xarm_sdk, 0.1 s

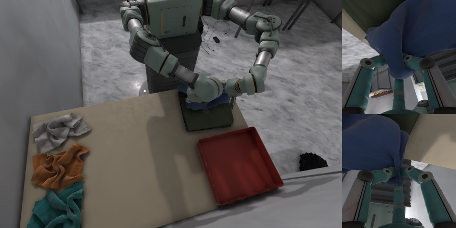R 479 -17 184, -48 0 -88, -27 -95 15, 4, tips 0 -13 145, 8 2 145, -8 3 146. L 495 159 184, -48 0 -88, 2 -100 -1, 6, tips 0 9 146, 8 -10 144, -9 -5 146. Base. Camera 886 -274 897, -41 16 -90, 28 96 5
right.set_servo_cartesian([479.2, -17.4, 184.5, 170.4, 27.2, -20.6])
right.set_gripper_position(24)
right.move_thumb(0.0, -13.1, 144.6)
right.move_index(7.9, 2.3, 145.4)
right.move_middle(-8.0, 3.4, 146.4)
left.set_servo_cartesian([495.3, 158.7, 184.0, -179.2, 28.8, 1.8])
left.set_gripper_position(35)
left.move_thumb(0.0, 8.8, 146.3)
left.move_index(8.2, -10.2, 143.9)
left.move_middle(-9.4, -5.2, 146.2)
base.move(0.0, 0.0, 0.0)

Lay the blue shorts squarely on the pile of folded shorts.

right.set_servo_cartesian([488.4, -19.2, 178.2, 170.4, 26.8, -20.2])
right.set_gripper_position(153)
right.move_thumb(0.0, 9.3, 130.8)
right.move_index(-23.4, -13.4, 118.7)
right.move_middle(22.5, -13.1, 119.0)
left.set_servo_cartesian([505.0, 158.9, 177.7, -178.7, 28.6, 2.1])
left.set_gripper_position(140)
left.move_thumb(0.0, -17.2, 128.2)
left.move_index(-15.2, 9.0, 123.5)
left.move_middle(21.6, 12.2, 119.7)
